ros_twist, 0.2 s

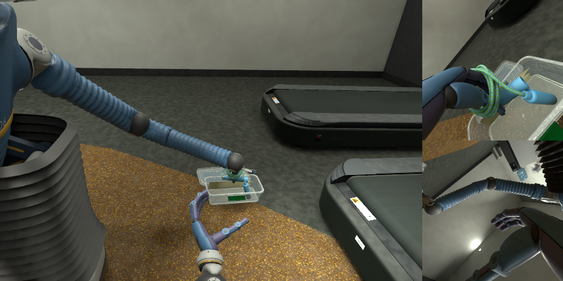R 711 -52 446, 65 73 22, -76 64 12, 116, tips 15 -27 139, 23 111 142, 6 111 142, -10 112 138. L 871 516 131, 4 17 -98, -17 -97 -18, 22, tips 12 -31 145, 24 -67 143, 7 -69 144, -10 -70 138. Camera 586 -652 1001, 11 87 -47, 99 -11 4

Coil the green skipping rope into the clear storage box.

right_twist: {linear: {x: 0.001, y: 0.004, z: 0.000}, angular: {x: 0.00, y: 0.00, z: 0.00}}
right_gripper: {position: 0.116}
right_thumb: {thumb_x: 0.000, thumb_y: 0.000, thumb_z: 0.000}
right_index: {index_x: 0.000, index_y: 0.000, index_z: 0.000}
right_middle: {middle_x: 0.000, middle_y: 0.000, middle_z: 0.000}
right_ring: {ring_x: 0.000, ring_y: 0.000, ring_z: 0.000}
left_twist: {linear: {x: -0.133, y: -0.001, z: -0.095}, angular: {x: 0.00, y: 0.00, z: 0.00}}
left_gripper: {position: 0.008}
left_thumb: {thumb_x: 0.000, thumb_y: 0.000, thumb_z: 0.000}
left_index: {index_x: 0.000, index_y: 0.000, index_z: 0.000}
left_middle: {middle_x: 0.000, middle_y: 0.000, middle_z: 0.000}
left_ring: {ring_x: 0.000, ring_y: 0.000, ring_z: 0.000}
